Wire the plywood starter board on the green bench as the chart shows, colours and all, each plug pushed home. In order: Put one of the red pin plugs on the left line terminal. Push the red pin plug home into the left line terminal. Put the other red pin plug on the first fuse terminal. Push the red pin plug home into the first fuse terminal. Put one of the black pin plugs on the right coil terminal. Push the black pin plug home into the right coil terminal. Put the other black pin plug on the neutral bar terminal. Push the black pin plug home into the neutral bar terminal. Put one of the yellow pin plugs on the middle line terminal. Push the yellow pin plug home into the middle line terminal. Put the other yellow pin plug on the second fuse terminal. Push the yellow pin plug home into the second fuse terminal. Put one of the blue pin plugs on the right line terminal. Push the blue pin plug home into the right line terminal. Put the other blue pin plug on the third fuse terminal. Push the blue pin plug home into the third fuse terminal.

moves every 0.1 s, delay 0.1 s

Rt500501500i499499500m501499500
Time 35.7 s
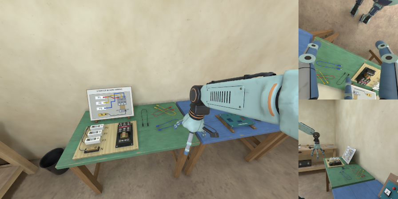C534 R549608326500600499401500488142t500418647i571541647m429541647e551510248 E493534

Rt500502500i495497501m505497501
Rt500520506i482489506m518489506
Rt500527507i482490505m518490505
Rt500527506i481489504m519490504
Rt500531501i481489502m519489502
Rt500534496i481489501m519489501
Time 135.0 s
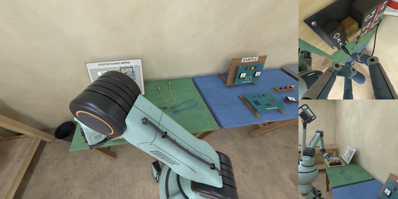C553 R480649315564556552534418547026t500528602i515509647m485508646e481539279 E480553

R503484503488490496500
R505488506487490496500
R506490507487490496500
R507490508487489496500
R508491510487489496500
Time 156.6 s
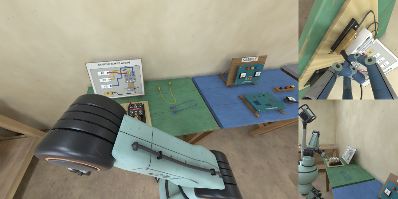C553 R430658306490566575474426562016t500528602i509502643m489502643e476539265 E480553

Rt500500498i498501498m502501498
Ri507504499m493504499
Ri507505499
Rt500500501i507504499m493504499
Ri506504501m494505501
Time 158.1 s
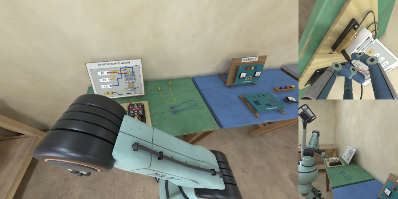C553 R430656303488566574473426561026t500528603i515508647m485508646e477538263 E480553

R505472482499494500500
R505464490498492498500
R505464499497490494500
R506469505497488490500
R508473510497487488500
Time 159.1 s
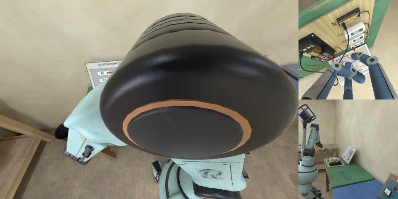C553 R440626307480578560430446546026t500528602i515508647m485508646e510513267 E480553

R518482521499486491500
R520484522499487491500
R521486523500487491500
R522487525500487492500
R524489526501487492500
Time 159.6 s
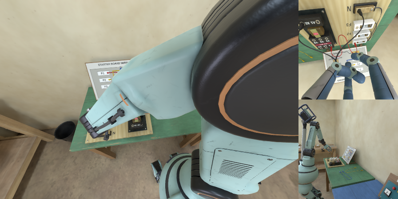C553 R449619318479582554413459528026t500528603i515508647m485508646e523508269 E480553

R524490527501487492500
R524492528502487492500
R526494529503487492500
R527495529503488492500
R527497530503488492500
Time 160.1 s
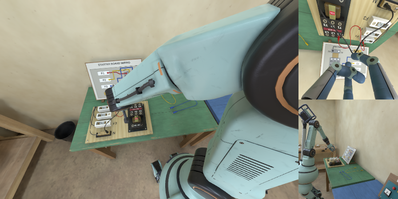C553 R464614335478583550404473503026t500528603i515508647m485508646e535505269 E480553

R527498531504488492500
R528500531504489491500
R528501531504489491500
R528502531505488491500
R528504531505488491500
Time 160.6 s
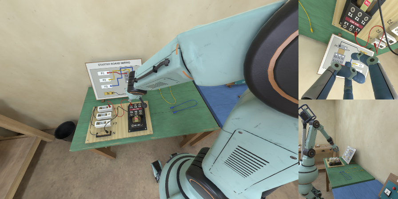C553 R478614350479583551403487482026t500528602i515508647m485508646e537505271 E480553

R528506531505488491500
R528507532505488491500
R527508531505488490500
R527509531506487490500
R527510530506487490500
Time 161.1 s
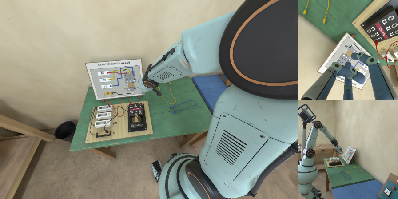C553 R493619367481582553409505459026t500528602i515508647m485508646e537507277 E480553

R527511530506487489500
R525512529505486489500
R525514529505486489500
R524514528506486490500
R522515526506486489500
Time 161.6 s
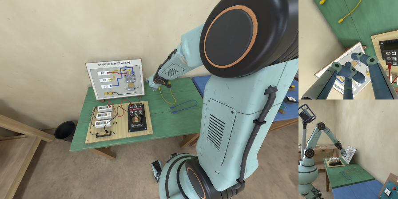C553 R507627383482580557426527438026t500528603i515508647m485508646e536512289 E480553

R521516525506487489500
R520517523507487489500
R518517521507487489500
R517519519506487488500
R515520518506487488500
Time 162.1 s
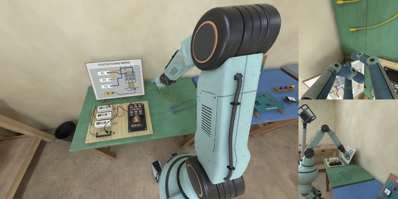C553 R518638396483578561455548425026t500528603i515508647m485508646e538520305 E480553

R513520516506487488500
R513521515506487488500
R511522513505487488500
R509523512505487488500
R508523511505487488500
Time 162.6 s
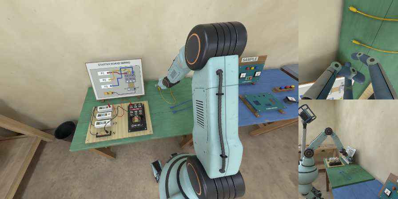C553 R524648404484575564483561423026t500528602i515508647m485508646e539528314 E480553

R507523509505487488500
R505525508505487488500
R504527506504488489500
R503525505502492492500
R501521503
